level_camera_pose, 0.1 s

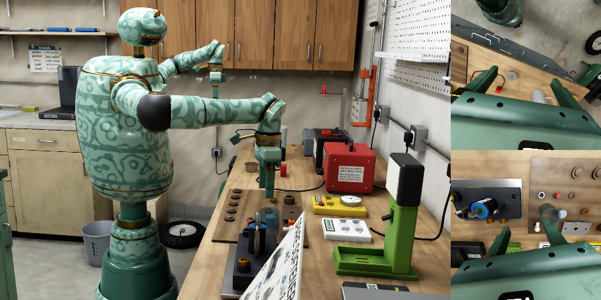R 112 369 1062, 0 100 0, -13 0 99, 66. L -41 232 1830, 0 100 0, -4 0 100, 110. Base. Camera 542, 0 24 97, 100 -1 0
R528592516500600500487500599066 L490558707500600500496500600110 B500500500

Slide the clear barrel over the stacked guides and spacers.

R531600525500600500485500599072
